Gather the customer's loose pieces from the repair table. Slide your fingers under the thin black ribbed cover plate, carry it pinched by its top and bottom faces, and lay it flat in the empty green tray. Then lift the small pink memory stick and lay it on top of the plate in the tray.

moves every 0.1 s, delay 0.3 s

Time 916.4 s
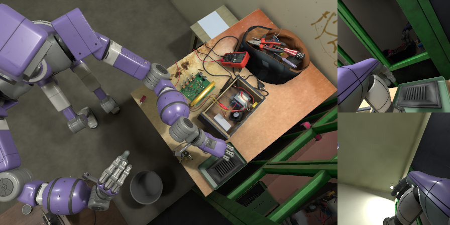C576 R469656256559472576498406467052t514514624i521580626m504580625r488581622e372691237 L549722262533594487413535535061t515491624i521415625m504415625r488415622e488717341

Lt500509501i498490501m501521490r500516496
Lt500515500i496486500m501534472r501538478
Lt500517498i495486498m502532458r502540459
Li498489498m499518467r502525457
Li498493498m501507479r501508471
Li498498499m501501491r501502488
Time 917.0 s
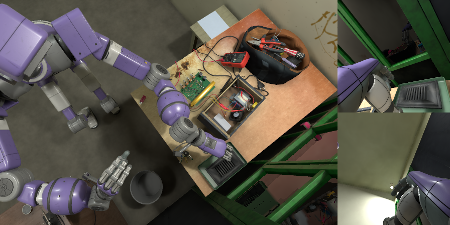C576 R469656256559472576498406467052t514514624i521580626m504580625r488581622e372691237 L549722262533594487413535535068t515509624i517399625m505453588r489457589e488717341

Lm501501495r501500494
L500500500500501500500t500498501i499502501r500499496
L498500502500503500500t500496501i500505501
L495499504501505500500t500495501i500506501
L492499508502510500500t500497501i500501500
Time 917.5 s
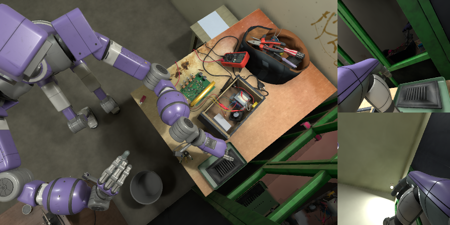C576 R469656256559472576498406467052t514514624i521580626m504580625r488581622e372691237 L549722262533594487413535535071t515511623i515395624m506457574r490460567e488717341

L489498512502514500500t500494502i500501501m500500499r500500499
L486498514502517500500t500499500i500496499m500499500r500501500
L484498515502519499500t500498500i500499499
L483499515502519499500t500499499i500502499m500500501
L483499516501518499500
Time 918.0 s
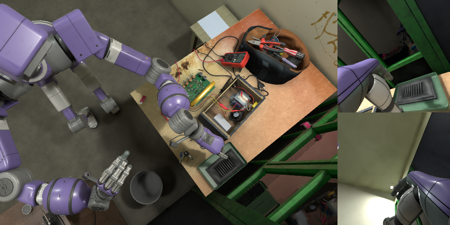C576 R469656256559472576498406467052t514514624i521580626m504580625r488581622e372691237 L543721267530594483424534556061t515505625i515402626m506456574r490460566e490718352

L483499516501519499500t500498499i500503500
L483499516501519498500t500498500i500502500r500499500
L483499517500519498500t500491501i500509501m500500498r500499498
L482500517499519498500t500495500i500503500m500500499r500499500
L483501516499519497500t500496500i500502500
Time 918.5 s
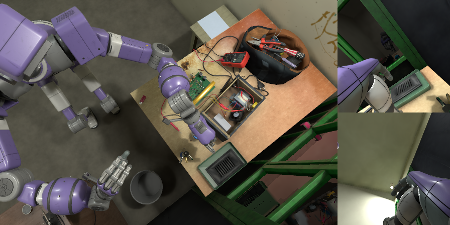C576 R469656256559472576498406467052t514514624i521580626m504580625r488581622e372691237 L535720274526593476446535576056t515502624i515406626m506457575r490460566e491717369

L483501516499518497500t500493500i500507500m500500498r500500498e498484535
L482501517499518497500t500500499i500501497m500500501r500501500e497482534
L482501518499519497500t500499495i500501494
L482503517499519496500t500498499i500499500m500500501r500500501
L482503516498518496500t500492500i500506501m500500498r500499498
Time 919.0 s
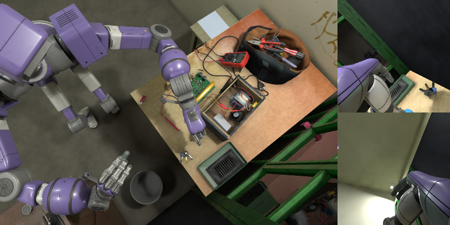C576 R469655256559472576498406467052t514514624i521580626m504580625r488581622e372691237 L525720283522591466477539589042t515493625i515415625m506457573r490460565e490710388

L482503516498518496500t500500497i500502495m500500501r500500501
L482503517498518495500t500500497i500499499m500500501r500500501
L482504517498519495500t500498500i500501500m500500499r501500500
L482505517498518495500t500501498i500501493m499500500r500500501
L482505517498518495500t500498491i500502492m500500501
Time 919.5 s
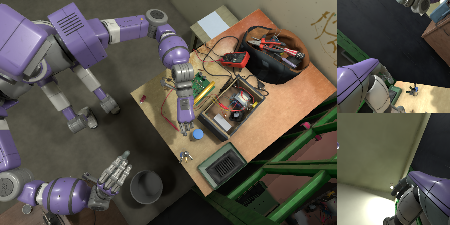C576 R469656256559472576498406467052t514514624i521580626m504580625r488581622e372691237 L516721291517588456510542590039t515491620i515416620m506457574r490460566e486708400

L482505517498518495500t500500491i500500492m500500501r500500501
L482505517498519494500t500498492i500502494
L483506516498518494500t500498500i500503499r500500499
L483507515498518494500t500493499i501507498m500500498r500500497
L483507515498518494500t501495495i501503497m500499500r499500500
